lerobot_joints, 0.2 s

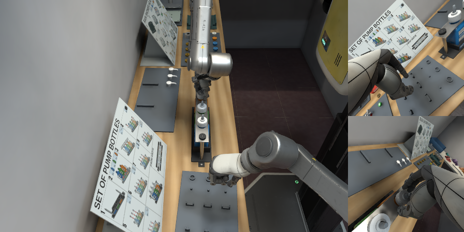R joints 104 21 -129 99 -92 69 -14, 504 -128 1005, -1 0 -100, 32 -95 0, 46, tips 14 20 134, 26 81 136, 7 82 135, -11 44 71. L joints 16 77 -57 139 14 -56 68, 451 291 1013, 0 0 -100, -97 26 0, 12, tips 15 -31 134, 16 -71 136, 7 -47 80, -11 -44 71. Torso joints 901. Base. Camera 550 769 1760, 6 -71 -70, -100 -4 -4
{"right_j1.pos": 104.3, "right_j2.pos": 21.5, "right_j3.pos": -128.6, "right_j4.pos": 99.4, "right_j5.pos": -92.1, "right_j6.pos": 69.5, "right_j7.pos": -14.4, "right_grip.pos": 44, "right_thumb_x.pos": 13.5, "right_thumb_y.pos": 19.6, "right_thumb_z.pos": 133.9, "right_index_x.pos": 25.7, "right_index_y.pos": 81.4, "right_index_z.pos": 135.7, "right_middle_x.pos": 6.9, "right_middle_y.pos": 81.5, "right_middle_z.pos": 135.0, "right_ring_x.pos": -10.7, "right_ring_y.pos": 43.7, "right_ring_z.pos": 70.8, "left_j1.pos": 16.1, "left_j2.pos": 76.7, "left_j3.pos": -56.8, "left_j4.pos": 139.2, "left_j5.pos": 14.4, "left_j6.pos": -56.0, "left_j7.pos": 67.7, "left_grip.pos": 12, "left_thumb_x.pos": 15.3, "left_thumb_y.pos": -30.6, "left_thumb_z.pos": 134.0, "left_index_x.pos": 16.1, "left_index_y.pos": -70.7, "left_index_z.pos": 135.5, "left_middle_x.pos": 7.1, "left_middle_y.pos": -46.9, "left_middle_z.pos": 80.4, "left_ring_x.pos": -10.6, "left_ring_y.pos": -43.6, "left_ring_z.pos": 71.1, "t1.pos": 900.8, "forward.pos": 0.0, "left.pos": 0.0, "turn_left.pos": 0.0}

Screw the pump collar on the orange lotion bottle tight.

{"right_j1.pos": 105.8, "right_j2.pos": 20.7, "right_j3.pos": -129.6, "right_j4.pos": 103.2, "right_j5.pos": -99.0, "right_j6.pos": 67.4, "right_j7.pos": -16.4, "right_grip.pos": 44, "right_thumb_x.pos": 13.0, "right_thumb_y.pos": 19.8, "right_thumb_z.pos": 133.9, "right_index_x.pos": 25.7, "right_index_y.pos": 81.2, "right_index_z.pos": 135.7, "right_middle_x.pos": 6.9, "right_middle_y.pos": 81.6, "right_middle_z.pos": 134.9, "right_ring_x.pos": -11.3, "right_ring_y.pos": 44.0, "right_ring_z.pos": 70.3, "left_j1.pos": 16.1, "left_j2.pos": 76.7, "left_j3.pos": -56.8, "left_j4.pos": 139.2, "left_j5.pos": 14.5, "left_j6.pos": -56.0, "left_j7.pos": 67.7, "left_grip.pos": 11, "left_thumb_x.pos": 15.2, "left_thumb_y.pos": -30.3, "left_thumb_z.pos": 134.0, "left_index_x.pos": 16.4, "left_index_y.pos": -69.8, "left_index_z.pos": 135.5, "left_middle_x.pos": 7.0, "left_middle_y.pos": -47.0, "left_middle_z.pos": 80.6, "left_ring_x.pos": -10.6, "left_ring_y.pos": -43.9, "left_ring_z.pos": 71.3, "t1.pos": 900.7, "forward.pos": 0.0, "left.pos": 0.0, "turn_left.pos": 0.0}
